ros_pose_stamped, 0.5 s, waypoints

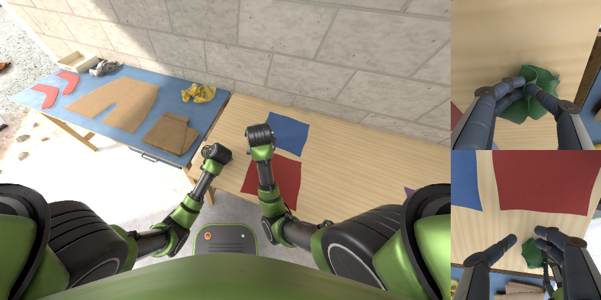R 501 -128 152, 9 0 -100, -97 21 -9, 28, tips 0 -23 146, 12 22 147, -12 22 147. L 488 62 38, 20 -8 -98, 56 83 4, 3, tips 0 10 144, 12 -10 146, -12 -11 145. Base. Head 0 58. Camera 102 0 771, 53 0 -85, 0 -100 0
right_pose: {position: {x: 0.5010, y: -0.1283, z: 0.1516}, orientation: {x: -0.627, y: 0.778, z: -0.028, w: 0.035}}
right_gripper: {position: 0.0284}
right_thumb: {thumb_x: 0.0000, thumb_y: -0.0234, thumb_z: 0.1456}
right_index: {index_x: 0.0115, index_y: 0.0222, index_z: 0.1468}
right_middle: {middle_x: -0.0115, middle_y: 0.0220, middle_z: 0.1468}
left_pose: {position: {x: 0.4884, y: 0.0623, z: 0.0383}, orientation: {x: 0.291, y: 0.951, z: -0.011, w: 0.107}}
left_gripper: {position: 0.0028}
left_thumb: {thumb_x: 0.0000, thumb_y: 0.0097, thumb_z: 0.1437}
left_index: {index_x: 0.0115, index_y: -0.0096, index_z: 0.1456}
left_middle: {middle_x: -0.0115, middle_y: -0.0108, middle_z: 0.1455}
base: {forward: 0.0000, left: 0.0000, turn_left: 0.000}
head: {pan: 0.000, tilt: 1.011}

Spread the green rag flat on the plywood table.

right_pose: {position: {x: 0.5011, y: -0.1282, z: 0.1516}, orientation: {x: -0.627, y: 0.778, z: -0.028, w: 0.034}}
right_gripper: {position: 0.0286}
right_thumb: {thumb_x: 0.0000, thumb_y: -0.0235, thumb_z: 0.1456}
right_index: {index_x: 0.0115, index_y: 0.0223, index_z: 0.1467}
right_middle: {middle_x: -0.0115, middle_y: 0.0221, middle_z: 0.1467}
left_gripper: {position: 0.0000}
left_thumb: {thumb_x: 0.0000, thumb_y: -0.0112, thumb_z: 0.1327}
left_index: {index_x: 0.0115, index_y: 0.0082, index_z: 0.1375}
left_middle: {middle_x: -0.0115, middle_y: 0.0068, middle_z: 0.1383}
base: {forward: 0.0000, left: 0.0001, turn_left: 0.000}
